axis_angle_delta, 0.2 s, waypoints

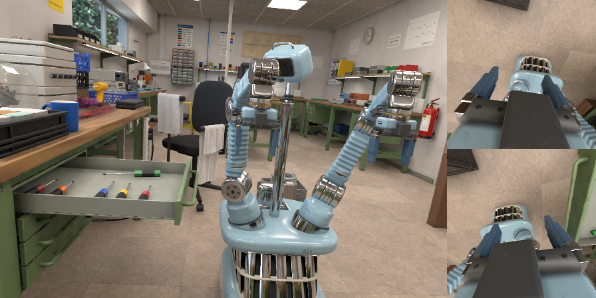R 425 -203 164, 0 0 -100, 0 -100 0, 94. L 425 203 163, 0 0 -100, 0 -100 0, 94. Camera 1245 -346 344, -97 6 -22, 4 100 8

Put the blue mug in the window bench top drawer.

right position: 0.0 -0.1 0.0; gripper: 9.0
left position: 0.0 -0.1 0.0
